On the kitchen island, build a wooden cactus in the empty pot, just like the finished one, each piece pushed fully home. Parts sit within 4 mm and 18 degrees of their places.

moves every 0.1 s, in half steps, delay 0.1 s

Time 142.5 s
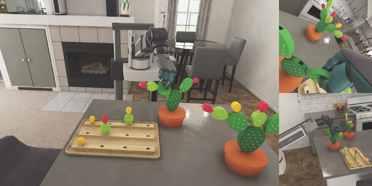C525 R526577427483598489547498412012t514533622i523560622m506560622r493529564l483531556e515535480

R505506511502506498500
hold
hold
hold
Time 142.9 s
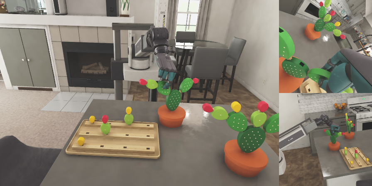C525 R526577429483598489543498410012t515532622i523560622m506560622r493529564l483531556e515535481

R506508501502496500500
R506508499502494502500
R503508494502492500500
R501508490502492500500t508529487i499489497m499489495
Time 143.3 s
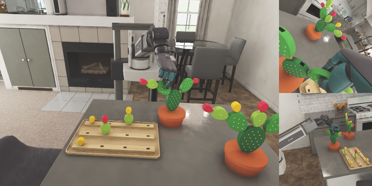C525 R527577428483598489547498412012t516532622i523559622m506559622r493529564l483531556e515535480

R499508488500492500500
R499508488500494500500
R499506492500496500500
hold
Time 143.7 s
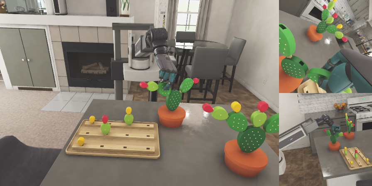C525 R526577426483598488551498414012t516532622i524560622m506560622r493529564l483531556e514535478

R500504496
hold
Rt505528487
hold
Rt504522491i498491497m500491496
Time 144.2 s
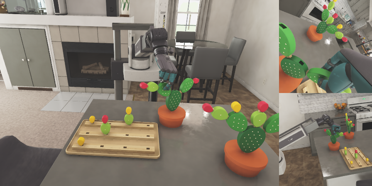C525 R526577426483598488551498414012t516532622i524560622m506560622r493529564l483531556e514535477

R500506498t502508498i499497499m500497499r500500499
Rt501500500i500501500m500501500r500500501
Rt501499500r499500500
R498502500m500501500r500500499
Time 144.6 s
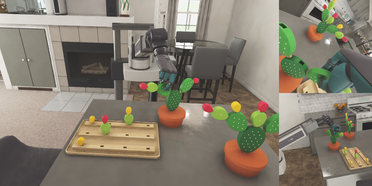C525 R526578426483598488551498414016t516530622i524561623m506561622r492529565l483531556e514536477

R498494500t500500499i500501500r500500499
R500488500t500498500i500503501m500503500
R502478500t499494500i500507501m500507500r500500503l500499503
R504466500502498500500t499492500i500509500m500510500r499501506l499500508
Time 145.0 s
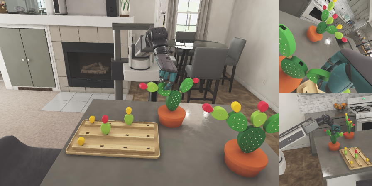C525 R527575426483598488551498414022t516528622i524565623m506565622r493529565l483530557e514534478

R509450495508500501500t499495500i500506500m500507501l500500506
R511442485516504503500m500503500l500502509
R509450469524506506500r500501503
R508466459530506507500t500504500i500493500m500498500r499501507l500502507
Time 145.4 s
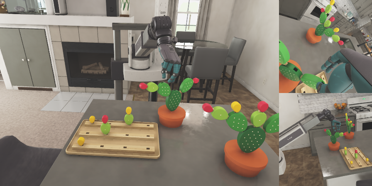C525 R529563422480598502549512413033t515523622i524571623m506571623r492531573l482531567e517521469

R508484455533506507500t500507500m500496500
R508502455533506509500i500492499m500496500
R508520453533506509500t500505500i500493499m500495500
R508536455533506507500t500505500m500495500
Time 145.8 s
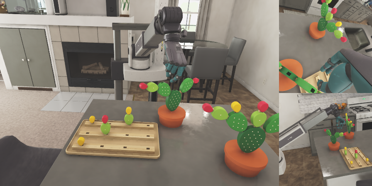C525 R531564415475594524544534417019t516530622i524561623m506567623r491531578l482532570e523516447

R504560460531506507500t499505500m500495500
R503578468526506506500t499505500i500497499m500495500
R500588482516504503500t500505500i500496499m500495500
R496592496506502503500t500505500m500495500
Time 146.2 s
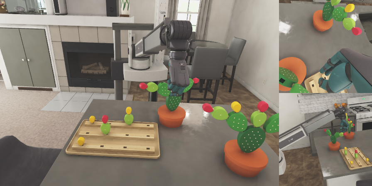C525 R532582409472586544538551423006t515536622i524556621m506559623r491531578l482532570e526528431

R493594505502500500500t500505500i500502501m500495500
R495592508t500505500i500501500m500495500
R495586508t500505500i500497499m500495500
R493578507i500498500m500496500
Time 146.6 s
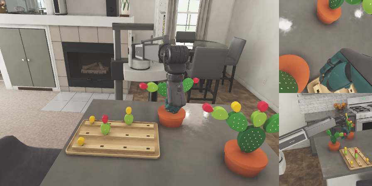C525 R531599410472585544538552424000t515542622i524556621m506554623r491531578l482532570e526546432

R493564507i500503501
R493552507i500503501
R495544508i500498500
R495538508i500496499
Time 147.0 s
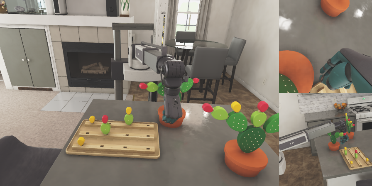C525 R530613412472585544539552424000t515543623i524556621m506552623r491531578l482532570e525557434

R496520504i500495499
R498506500t500504498i500499500m500497499
Rt501510495i499497499m500494497r500499497l501500498
Rt501510496i499498499r501499496l502499496
Rt500505499i499499500m500497499r500499496
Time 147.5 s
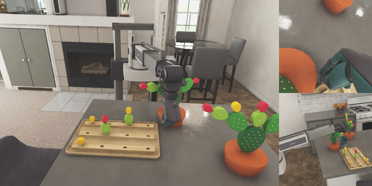C525 R530615413472585544539552424000t516544622i524553621m507551623r491531576l482532568e524559435

R500498504500502500500t500504499r500499496l501499496
R499496508498502502500t500505498i500499500m499497499r500499496
R501496510498502502500r500499496
R501498510500504500500r500500497
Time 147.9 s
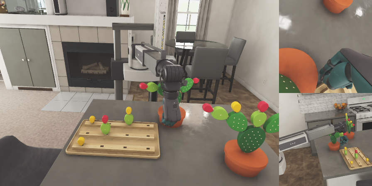C525 R530614414472586543537551423000t516544622i523554621m506552623r492530572l483531564e525559437

R501498510
R499498510500504500500
R499500510500506500500
R499500512500506500500t501508497i499496499m500494497
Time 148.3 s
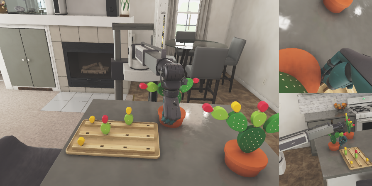C525 R530614416473586544535551421000t515546621i524555621m506552624r492530571l483531563e525558439

R499500516500504500500t502513494i498493498m499490495r500500497l501500499
R501500516500506500500t503515492i498492497m499489494r500499496l501500497
R501502516502506500500r500499496l501500497
R501502516502504500500r500499496l501500497
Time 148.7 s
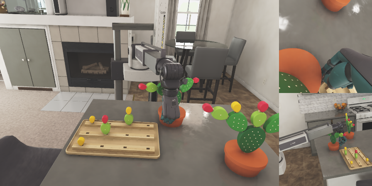C525 R530614418475586545531551420000t515548620i524555621m506553624r492529569l483531561e525558441

R500498500500500500500i498491497r500500496l501500497
R500500496
R500500498r500500497
Rr500500497
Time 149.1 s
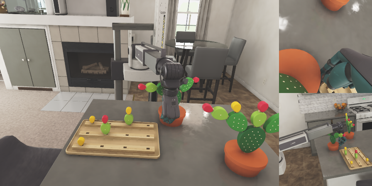C525 R530614418475586545531551420000t516548620i524554621m507552623r492529565l483531558e525558441

hold
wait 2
R500502504500502500500
R501502508500504500500t501509496i499495498m499493496
R501500512500504498500t501507497m499493497
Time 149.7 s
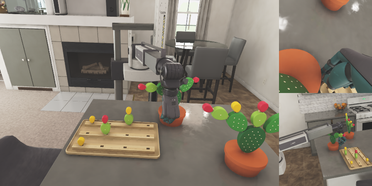C525 R530614418476586546529551419000t515548620i524555621m507553623r492528564l483530557e525558441

R501500516502504498500t501509496
R500500518t501510496i498493498m498491496
R502500518500504500500t502511495i498492498m498489495
R502502518t502513493i498491497m499488494
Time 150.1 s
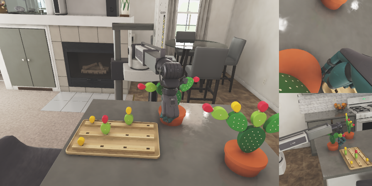C525 R530614421478586547527551418000t515549620i524555621m506553624r492528564l483530557e525558443

R502502518500502500500
R504502518502504500500
R506502521
R506502521500502500500
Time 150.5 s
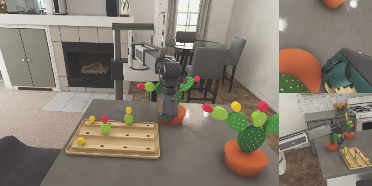C525 R530614423479585548525552418000t516549620i524555621m509553624r492528564l483530557e525558445

R504502520500502500500
R505502516500502500500
hold
hold
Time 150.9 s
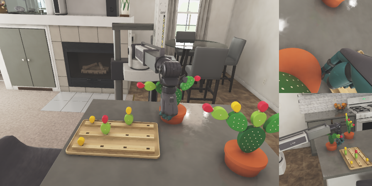C525 R530614425480586548524551418000t516549620i524555621m509553624r492528564l483530557e525559447

hold
R495492489
R488480475
R488454473t500513494m497491495
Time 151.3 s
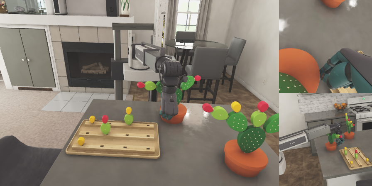C525 R529611422480586548524552418000t517548620i524555621m508552623r492528564l483530557e524557445

R496428482t500512494
R501408488t500504497i499498499m498497497r499501502l500500502
R505398490t499488501i500508501m500510500r499501506l500501508
R507396493t499477502i501515502m500518500r499502512l500500510
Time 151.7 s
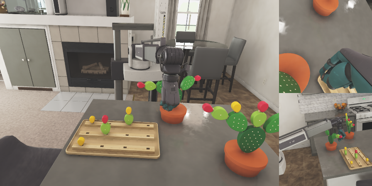C525 R530593419480586547524551418000t516547620i524557621m506554622r492529567l483531560e524541442

R511398495498500502500t499477502i500514501m500518500l500502510
R521402508491496505500i499509501r500502506
R534408523485494509500l500502504
R546420540477492512500
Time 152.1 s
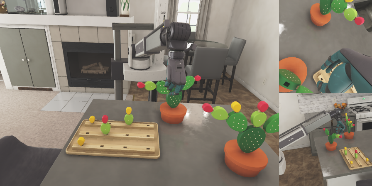C525 R535572421476588541524547415032t515525622i524572623m506571622r492531578l482532569e530522446

R556434551472490516500
R559448556470490515500l500500501
R557460555470490515500
R557474555470490515500
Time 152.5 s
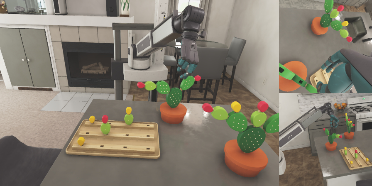C525 R548559433462591516527527408033t515524622i524572623m506572622r492532578l482532570e545514468

R557488555470490515500
R557502553470490517500
R557514553470490517500
R554518551472490516500
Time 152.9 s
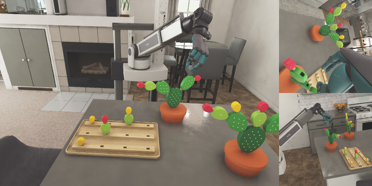C525 R559559443451587494531512406033t515524622i524572623m506572622r492532578l482532570e559520491

R544518544475490512500
R522524524483494506500
R497532508492498503500
R492522499
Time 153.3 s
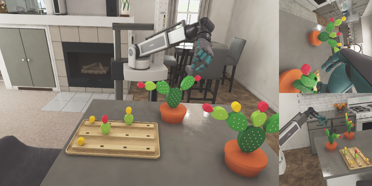C525 R564565450446582480535500406033t515524622i524572623m506572622r492532578l482532570e564529503

hold
hold
hold
R489512493502498500500t500501500i500495499m500499500
R479524488t500504500i500492499m500496500
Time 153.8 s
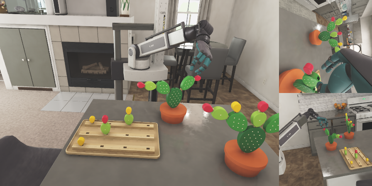C525 R564566449446582480536501407032t515524622i524571623m506571622r492532578l482532570e563531503

R473534487i500494500
R471538487t500504500m500496500
R475536490t500503500i500496500m500496500
R481528492t500503500i500494499m500496500
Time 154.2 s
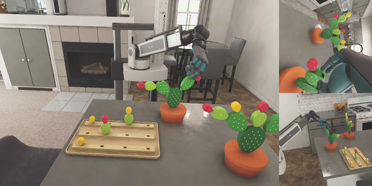C525 R559573447446582480536501407022t515528622i524564623m506566622r492532578l482532570e559537501

R486514495t500504500m500496500
Ri500496499m500496500
Rt499499500i500502500m500496500
Rm500496500
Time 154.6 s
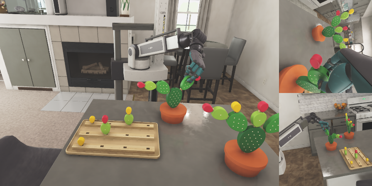C525 R557575447446582480536501407016t515530622i524561622m506561623r492532578l482532570e557539501

Ri500503501m500498501
Rt500507498i499499500m500499499
Rt501513496i499496499m499497498r500499496l501499497
Rt502517495i499493498m499494496
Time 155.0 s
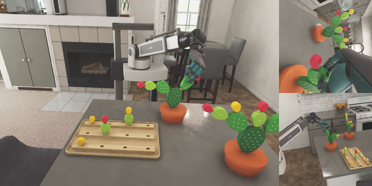C525 R557575447446582480536501407016t515531621i523562623m507561623r492532578l482532570e557539501

Rt502513496m499492496r500499496l502499496
R498500498m500491496r500499496l502500496
Rt501512496i499494499r500499496l502500496
Rr500499496l501499496
Rr500499496l500499496
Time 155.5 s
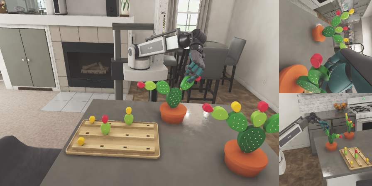C525 R557575447446582480536501407013t515532621i523561623m507561622r492530572l484531563e557539501

R498500498r500499496l500499496
Rt502516494i499493498m499490496r500499496
R494498495503498494500t503527488i498487496m499485493r500500496l500501499
R488496495505498488500t504531485i498484495m499482491r500500496l500501499
